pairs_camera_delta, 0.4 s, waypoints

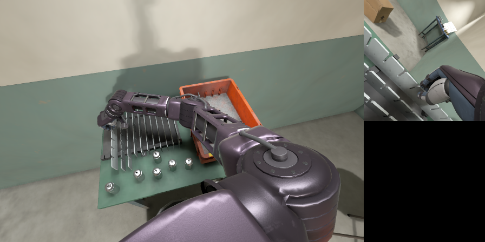R -313 28 668, -4 38 92, -97 20 -13, 0, tips 13 34 104, 20 45 105, 5 46 105, -8 33 54, -18 33 49. Base. Head -33 56. Camera 660, 0 -56 -83

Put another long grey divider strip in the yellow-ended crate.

position x=+20 y=-57 z=-78 rotation rx=+0.0 ry=-0.1 rz=+0.6 thumb thumb_x=+1 thumb_y=+10 thumb_z=-3 index index_x=-1 index_y=-5 index_z=-2 middle middle_x=-1 middle_y=-5 middle_z=-2 ring ring_x=+0 ring_y=+0 ring_z=-3 little little_x=+1 little_y=+0 little_z=-3 | base forward=-1 left=+0 turn_left=+0.0 | head pan=+0.2 tilt=+0.0
